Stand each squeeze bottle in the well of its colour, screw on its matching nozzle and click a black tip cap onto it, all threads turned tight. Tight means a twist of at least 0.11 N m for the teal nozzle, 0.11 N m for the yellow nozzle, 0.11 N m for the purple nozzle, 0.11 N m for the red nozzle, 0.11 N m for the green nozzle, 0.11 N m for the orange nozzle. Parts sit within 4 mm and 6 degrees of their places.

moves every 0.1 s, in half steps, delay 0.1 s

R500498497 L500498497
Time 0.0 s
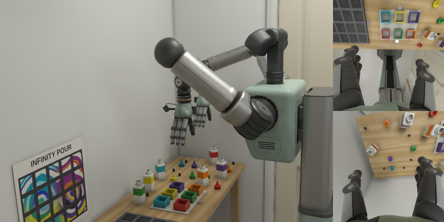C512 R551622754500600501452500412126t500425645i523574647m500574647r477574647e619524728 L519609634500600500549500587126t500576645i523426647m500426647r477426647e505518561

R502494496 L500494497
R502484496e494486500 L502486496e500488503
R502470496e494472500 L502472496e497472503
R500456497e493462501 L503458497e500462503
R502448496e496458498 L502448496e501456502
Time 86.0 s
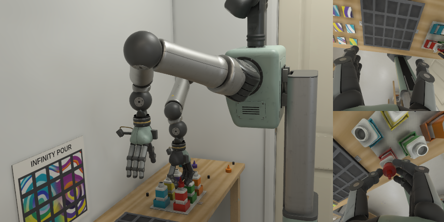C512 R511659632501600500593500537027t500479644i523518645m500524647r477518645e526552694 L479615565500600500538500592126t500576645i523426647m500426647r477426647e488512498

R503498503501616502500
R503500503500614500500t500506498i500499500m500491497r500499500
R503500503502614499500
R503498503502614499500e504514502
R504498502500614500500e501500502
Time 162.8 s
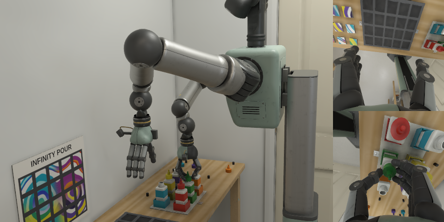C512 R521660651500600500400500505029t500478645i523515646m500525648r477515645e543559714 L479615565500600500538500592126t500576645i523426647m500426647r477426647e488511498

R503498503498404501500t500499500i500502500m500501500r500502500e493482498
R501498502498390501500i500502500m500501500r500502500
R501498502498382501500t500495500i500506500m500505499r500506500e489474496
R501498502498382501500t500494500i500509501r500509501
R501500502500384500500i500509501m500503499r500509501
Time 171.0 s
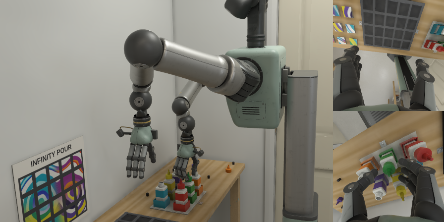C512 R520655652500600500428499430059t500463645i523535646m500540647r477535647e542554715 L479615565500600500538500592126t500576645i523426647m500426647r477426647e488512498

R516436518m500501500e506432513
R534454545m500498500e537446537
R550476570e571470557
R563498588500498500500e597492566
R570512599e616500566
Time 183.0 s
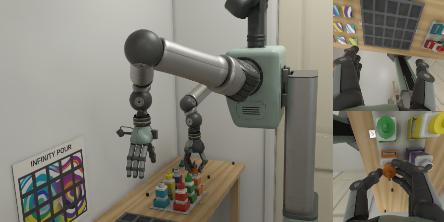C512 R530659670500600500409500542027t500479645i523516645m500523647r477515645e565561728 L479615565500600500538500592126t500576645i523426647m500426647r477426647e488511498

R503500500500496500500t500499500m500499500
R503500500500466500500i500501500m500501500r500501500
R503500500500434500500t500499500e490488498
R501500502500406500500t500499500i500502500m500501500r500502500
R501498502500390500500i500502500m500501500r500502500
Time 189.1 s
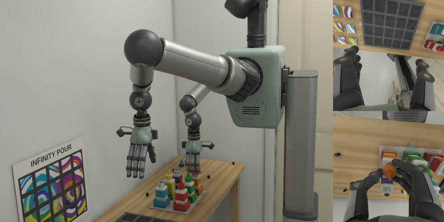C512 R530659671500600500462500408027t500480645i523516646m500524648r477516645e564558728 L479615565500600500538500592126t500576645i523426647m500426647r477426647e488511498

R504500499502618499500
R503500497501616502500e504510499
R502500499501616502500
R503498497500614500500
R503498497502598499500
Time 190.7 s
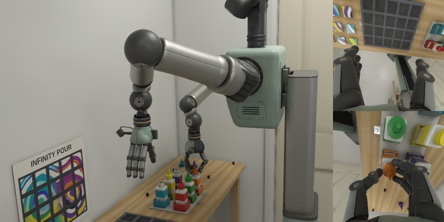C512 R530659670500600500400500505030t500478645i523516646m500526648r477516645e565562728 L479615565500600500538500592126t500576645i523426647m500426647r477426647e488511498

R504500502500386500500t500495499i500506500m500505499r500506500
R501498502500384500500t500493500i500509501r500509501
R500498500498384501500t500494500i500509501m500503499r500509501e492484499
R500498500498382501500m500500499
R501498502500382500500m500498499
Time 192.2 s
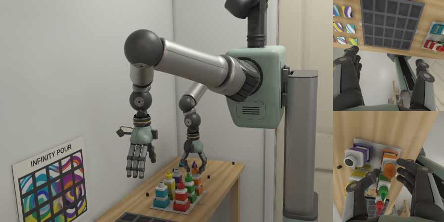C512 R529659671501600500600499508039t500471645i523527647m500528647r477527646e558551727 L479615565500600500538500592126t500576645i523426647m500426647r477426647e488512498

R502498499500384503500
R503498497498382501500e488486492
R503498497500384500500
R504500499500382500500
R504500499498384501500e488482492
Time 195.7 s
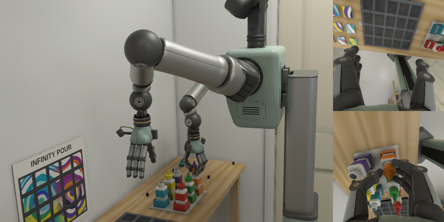C512 R529660671500600500572500430027t500479644i523515645m500524647r477516645e561555728 L479614565500600500538500592126t500576645i523426647m500426647r477426647e488511498

R503500500500616500500
R503500500500618500500e507508502
R503500500500618500500
R503498500502618499500
R504500499502618499500
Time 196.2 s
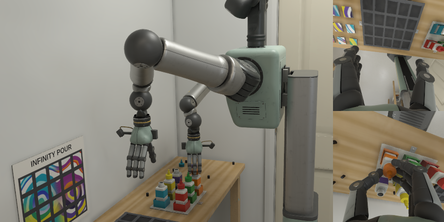C512 R530660671500600500471500404027t500479644i523515645m500524647r477516645e563558728 L479615565500600500538500592126t500576645i523426647m500426647r477426647e488511498

R504500499501616502500
R504500499500618500500e504508499
R504498499502618499500
R503498497502616499500
R502500496500614500500
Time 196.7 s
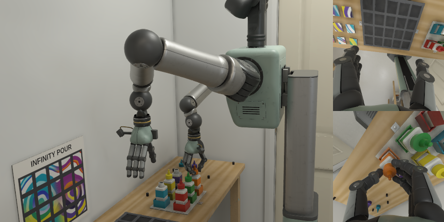C512 R530660671500600500402500481027t500479644i523515645m500524647r477516645e565562728 L479615565500600500538500592126t500576645i523426647m500426647r477426647e488511498

R502500499500598500500
R502498499500576500500e499502498
R502498499500542500500
R502498499500516500500t500505499i500499500m500489497
hold
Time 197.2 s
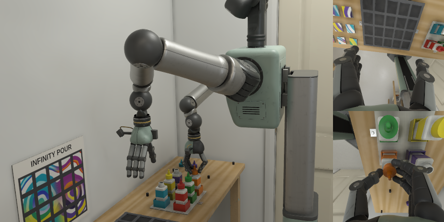C512 R530660670500600500408500538027t500479644i523515645m500524647r477516645e566563728 L479615565500600500538500592126t500576645i523426647m500426647r477426647e488511498

hold
R503498500500500500500t500505499m500492498
R503498500500496500500t500502499m500498499
R503498500500468500500t500500499i500501500m500501500
R503500500500436500500m500501500r500501500
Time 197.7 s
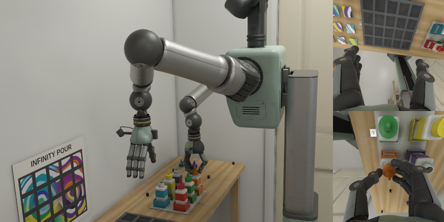C512 R530660670500600500406500535028t500478645i523514645m500524647r477516645e566563728 L479615565500600500538500592126t500576645i523426647m500426647r477426647e488511498

R501500502498410501500t500499500i500502500m500501500r500502500
R501498502498396501500t500499500i500502500m500501500e496488501
R503498503500388500500t500497500i500504500m500503500r500504500
R501498502500386500500t500494501i500509501m500505500r500508501
R501498502498384501500t500494500i500509501m500503499r500509501e493488498
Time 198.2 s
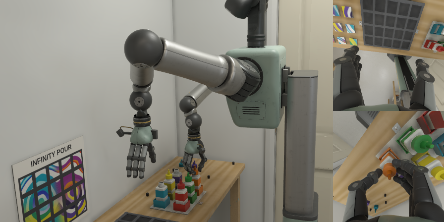C512 R530660671500600500421500439034t500475644i523519645m500528647r477520646e565561728 L479615565500600500538500592126t500576645i523426647m500426647r477426647e488511498

R500498500498386501500i500508501m500501499
R501500502500388500500t500498500m500499499e489486499
R500500500500388500500
R500498500498388501500m500499500r500501500
R500498500498388501500r500501500e490484498
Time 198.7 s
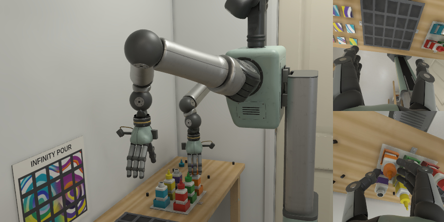C512 R529660671500600500515500401039t500471645i523526646m500528646r477526646e563557728 L479615565500600500538500592126t500576645i523426647m500426647r477426647e488512498

R502500499498386501500
R500498497498386501500
R502498499501386502500
R502498499501388502500e485484495
R500500497498386501500
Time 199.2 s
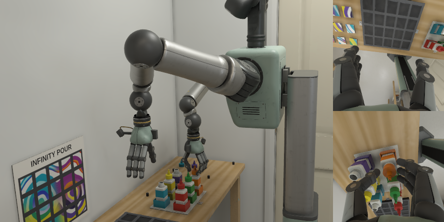C512 R529660671500600500589500455039t500471645i523527646m500528647r477527646e561555728 L479615565500600500538500592126t500576645i523426647m500426647r477426647e488512498

R500500497498386501500
R503498497500388500500e487484498
R504498499500392500500
R502498499500406500500
R503500497498426501500
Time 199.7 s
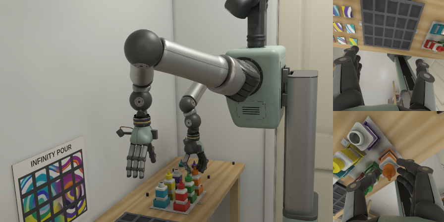C512 R529660670500600500580500560039t500471645i523527646m500528647r477527646e557550726 L479615565500600500538500592126t500576645i523426647m500426647r477426647e488511498

R504498499498458501500e493488495
R503498500500486500500
hold
R503500500500500500500
hold
hold
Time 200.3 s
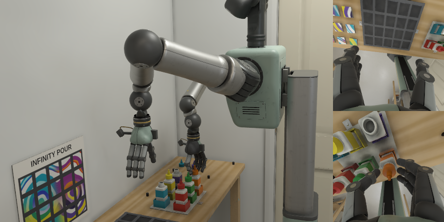C512 R529660670500600500567500574039t500471645i523527646m500528647r477527646e556548726 L479615565500600500538500592126t500576645i523426647m500426647r477426647e488511498

R504500499t500501500i500499500m500498500r500499500
R504502499t500505500i500496500m500495500r500495500
Rt500508500i500492500m500492500r500492500
R502500499t500511500i500490500m500489500r500489500
Rt500501500i500500501m500499500r500499500
R502498499500504500500t500505498i500500499m500497498r500499499
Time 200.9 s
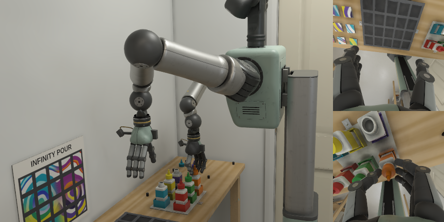C512 R529660670500600500567500574028t500477645i523519646m500523647r477519646e556549726 L479615565500600500538500592126t500576645i523426647m500426647r477426647e488511498

R502498499500530500500t500510495i500498498m500493497r500498498
R500500500500560500500t500514495i500495498m500491497r500495498
R500500503500584500500
R500498503500600500500i500496499m500487497r500496499
R501498502502606499500i500496500m500485497r500497500
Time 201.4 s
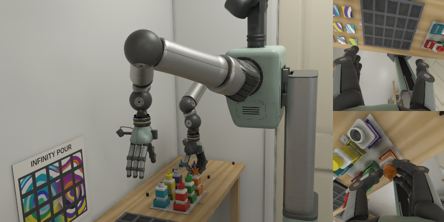C512 R529661670500600500591500542026t500481643i523517645m500525647r477516645e558551727 L479615565500600500538500592126t500576645i523426647m500426647r477426647e488511498

R501500502503606500500t500510497m500484496r500497500e505512503
R503500503501608502500i500498500m500483496
R503498503500608500500t500511497i500498500r500498500
R504500502500610500500e508508503
R504500502500608500500
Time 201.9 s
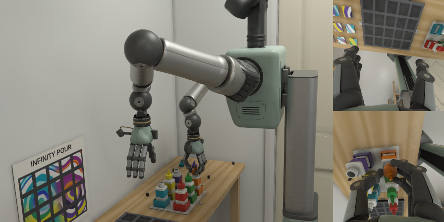C512 R529661671500600500579500438026t500482644i523513645m500525647r477512644e561555728 L479615565500600500538500592126t500576645i523426647m500426647r477426647e488511498

R504498502502608499500t500512496i500498500m500481495r500498500
R504500502502608499500
R504500502501606502500
R506498500501604502500e507508502
R506498500502590499500
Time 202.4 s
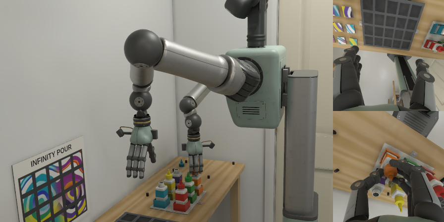C512 R530661671500600500490500400026t500482644i523511645m500525648r477510644e564559729 L479615565500600500538500592126t500576645i523426647m500426647r477426647e488511498

R504500499502574499500
R503500497500558500500
R504500499500546500500
R503500500500542500500
R503498500500542500500i500499499m500480494r500499499
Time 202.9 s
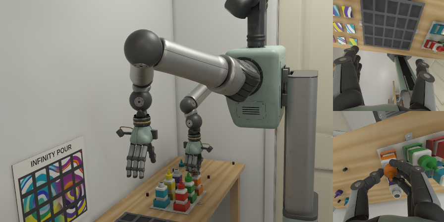C512 R530661671500600500436500423026t500482644i523511645m500525648r477510644e565561729 L479615565500600500538500592126t500576645i523426647m500426647r477426647e488511498

R504498499502542499500
R504500499502542499500e495502497
R503500497500544500500
R503498497500542500500
R503498500500530500500
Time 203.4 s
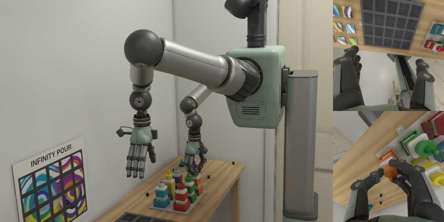C512 R530661671500600500413500451026t500482644i523510644m500525648r477509644e566562729 L479615565500600500538500592126t500576645i523426647m500426647r477426647e488511498

R503500500502520499500
R503498500500500500500
hold
hold
hold
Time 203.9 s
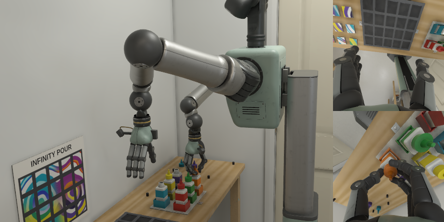C512 R530661671500600499408500461026t500482644i523510644m500525648r477509643e566562729 L479615565500600500538500592126t500576645i523426647m500426647r477426647e488511498

hold
Rm500483495
R502498499500502500500t500506498m500491498
R502498499500504500500t500499500m500499500
R500498500500502500500i500501500m500501500r500501500
R499500498t500499500
Ri500502500m500501500r500502500
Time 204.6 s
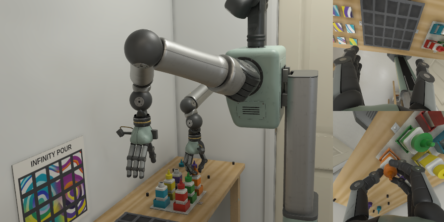C512 R530661671500600499408500462029t500480645i523510644m500527648r477510643e566562729 L479614565500600500538500592126t500576645i523426647m500426647r477426647e488511498

R502498499500500500500t500499500i500503500m500501500r500503500
R502498499t500494500i500507501m500505500r500507501
R500498500t500489500i500514502m500508499r500514502
R500496500t500487500i500517503m500509499r500517503
R502490499t500487500i500518502m500509499r500518502
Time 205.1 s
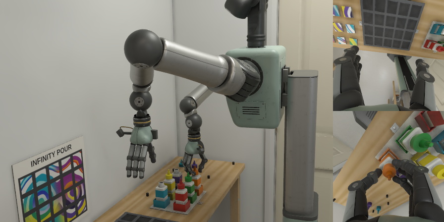C512 R530661671500600499408500462044t500472645i523522645m500533647r477522645e566562728 L479615565500600500538500592126t500576645i523426647m500426647r477426647e488511498

R503472500t500488500i500516501m500510499r500516501e491474502
R503454503t500491500i500511500m500507499r500512500e488454505
R502448511i500507500m500503500e495442510
R504456526m500499500r500504500e508444512
R506472553m500498500
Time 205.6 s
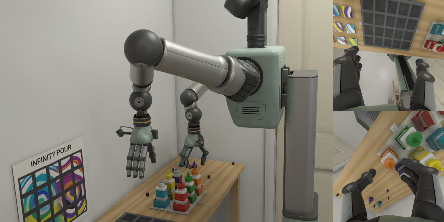C512 R530650673500600500408499462064t500460645i523538646m500542647r477538646e565551731 L479615565500600500538500592126t500576645i523426647m500426647r477426647e488512498

R509488580500502500500m500497500
R508504604
R510514616500504500500
R510520618500506500500e568492515
R509524614e559500510
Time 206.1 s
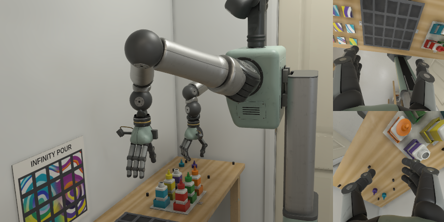C512 R532651697500600499407500464062t500460645i523539646m500539647r477539646e583548737 L479614565500600500538500592126t500576645i523426647m500426647r477426647e488512498

R509530617503504500500
R510534616503506500500
R509534614501506502500
R509538614500506500500
R508542610500506500500
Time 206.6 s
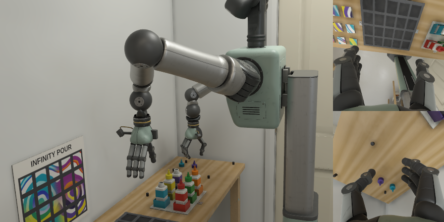C512 R534661733500600499405500469062t500460645i523539646m500539647r477539646e596550738 L479614565500600500538500592126t500576645i523426647m500426647r477426647e488512498

R508542607501504502500e485510497
R508540594
R505536583503502500500
R506530561
R504522544501502502500
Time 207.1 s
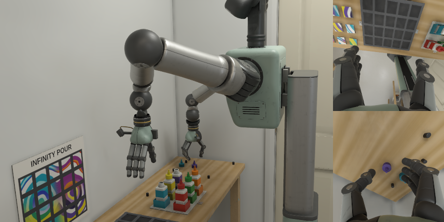C512 R535672757501600500404500472062t500460645i523539646m500539647r477539646e590554737 L479614565500600500538500592126t500576645i523426647m500426647r477426647e488511498

R504510520
hold
hold
hold
hold
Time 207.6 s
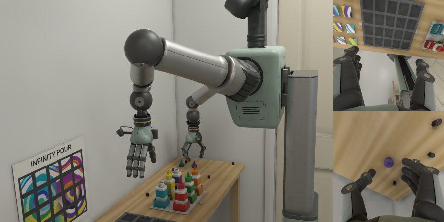C512 R535674760500600500404500472062t500460645i523539646m500539647r477539646e589555737 L479614565500600500538500592126t500576645i523426647m500426647r477426647e488511498

hold
hold
R500498497
R499498496
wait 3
R503518497t500504500i500497500m500496500r500497500
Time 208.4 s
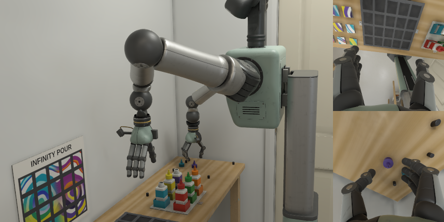C512 R535674760500600500404500472062t500460645i523539646m500539647r477539646e589555737 L479614565500600500538500592126t500576645i523426647m500426647r477426647e488511498

R502538496t500507500i500493500m500493500r500493500
R500542497t500510500i500490500m500490500r500490500
R500536497t500512500i500488500m500489500r500488500
R500526497t500512500i500488500m500488500r500488500
R502518499t500512500i500488500m500488500r500488500
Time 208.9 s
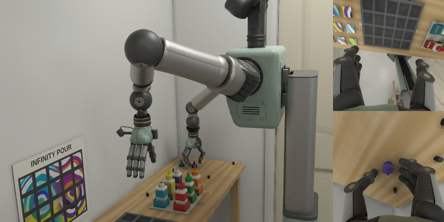C512 R535683760500600500404500472042t500469645i523528647m500529647r477529646e585561735 L479615565500600500538500592126t500576645i523426647m500426647r477426647e488511498

R502508499t500503500i500499500m500499500r500499500
R502500499t500505499i500498500m500498500r500498500
Rt500507498i500498499m500496499r500498499
Rt500509497i500495499m500494499r500495499
hold
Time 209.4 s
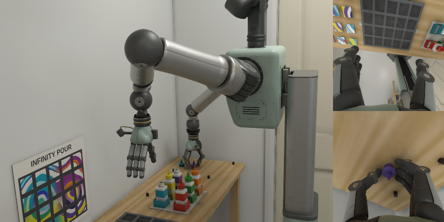C512 R535685760500600500404500472028t500477645i523521646m500523647r477521646e584562735 L479614565500600500538500592126t500576645i523426647m500426647r477426647e488511498

Rt500507498i500497499m500493498
Ri500498500m500492498r500498500
Rm500491498
hold
Ri500499500r500499500
R502496496
R499478490500496500500
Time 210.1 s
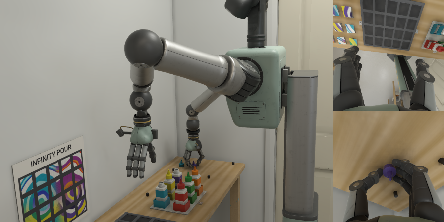C512 R535685760500600500404500472027t500479644i523517646m500524647r477517646e584562735 L479614565500600500538500592126t500576645i523426647m500426647r477426647e488511498

R494458478500488500500
R482444452500464500500e505460509
R475440426500438500500
R469442413500416500500
R471448411502404499500i500499500m500490497
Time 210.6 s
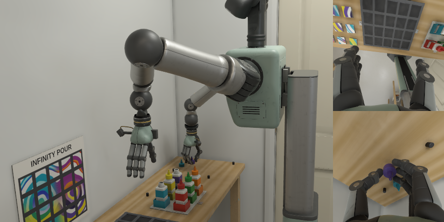C512 R531673748500600500419500441027t500479644i523517646m500524647r477517646e587552737 L479614565500600500538500592126t500576645i523426647m500426647r477426647e488511498

R473454417500402500500
R474458422499400498500e470472496
R474462424499400498500e464472495
R474464424500400500500e459476493
R475466426500400500500e461476492
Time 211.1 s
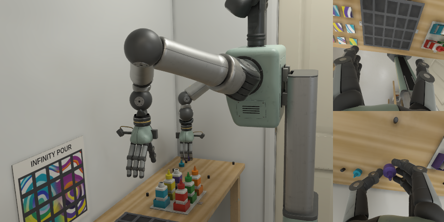C512 R524663728500600500490500400027t500479644i523516646m500524647r477517646e582546737 L479614565500600500538500592126t500576645i523426647m500426647r477426647e488511498

R475466426497400500500
R476470423499398498500
R473472420500400500500e453496485 Le498500504
R471472414498400501500
R471476409497402500500
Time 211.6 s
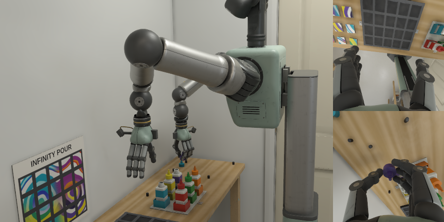C512 R516654705500600501581500442027t500479644i523516646m500524647r477517646e569541733 L479615565500600500538500592126t500576645i523426647m500426647r477426647e488511498

R467482404500408500500
R470492407500420500500
R477502425499444498500e435498461
R485508449500470500500e454502471
R495506476498488501500e478502484
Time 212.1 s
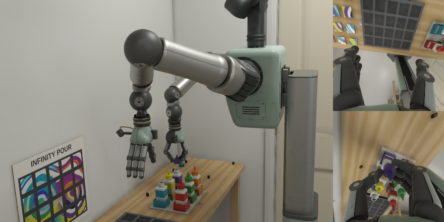C512 R508652682501600501600499509027t500479644i523516646m500524647r477517646e552540723 L479615565500600500538500592126t500576645i523426647m500426647r477426647e488511498

hold
hold
R501498502
hold
hold
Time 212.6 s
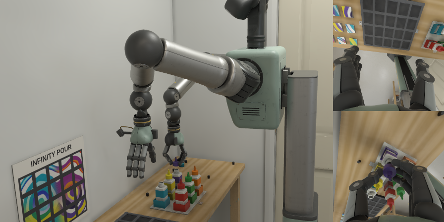C512 R507652681500600500599500511027t500479644i523516646m500524647r477517646e551540723 L479614565500600500538500592126t500576645i523426647m500426647r477426647e489512498

hold
hold
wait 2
R503498503
R503500503
R504500502
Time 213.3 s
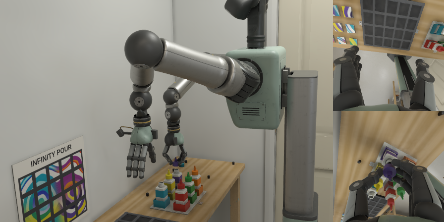C512 R507652681500600500599500511027t500479644i523516646m500524647r477517646e551540723 L479615565500600500538500592126t500576645i523426647m500426647r477426647e489512498

hold
R503498500
hold
R503502500
R504508499
R504514499
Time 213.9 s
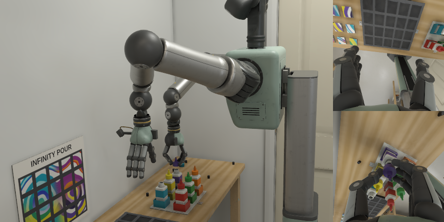C512 R507653681500600500599500511027t500479644i523516646m500524647r477517646e552540723 L479615565500600500538500592126t500576645i523426647m500426647r477426647e489512498

R504518499t500506499m500489497
R504518499
R503514500
R501508502
R503506500
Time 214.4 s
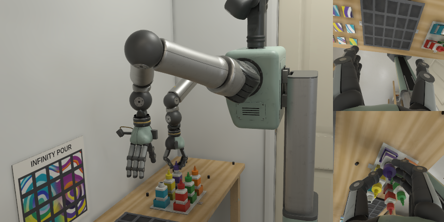C512 R508658681500600500599500511027t500479645i523516646m500524647r477517646e551543723 L479615565500600500538500592126t500576645i523426647m500426647r477426647e489512498

R503504500
hold
hold
hold
R503500500502530499500
R503500500502564499500
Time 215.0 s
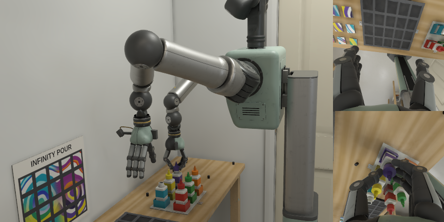C512 R508658681501600500600499503027t500479645i523516646m500523647r477517646e551544723 L479615565500600500538500592126t500576645i523426647m500426647r477426647e489512498

R504500502500588500500
R505500503500602500500e510516505
R504500502500608500500
R506500500502608499500
R506500500502610499500
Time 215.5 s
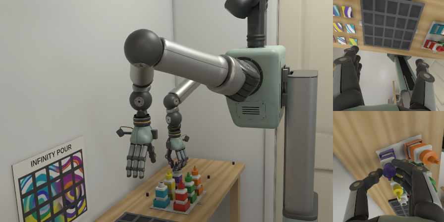C512 R508658681501600500561499421027t500479645i523516646m500523647r477517646e554549725 L479615565500600500538500592126t500576645i523426647m500426647r477426647e488511498

R504500499501610502500
R504500499501610502500e506518500
R506500500500610500500
R504500499500610500500
R504500499500610500500
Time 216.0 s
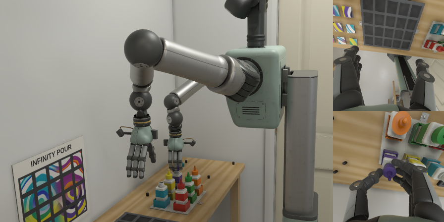C512 R509658681500600500464500407027t500479645i523516646m500523647r477517646e557554726 L479615565500600500538500592126t500576645i523426647m500426647r477426647e488511498

R503500497500610500500e500514497
R503500497502612499500
R503500497500610500500
R503500497500610500500
R503500497500612500500e502516496
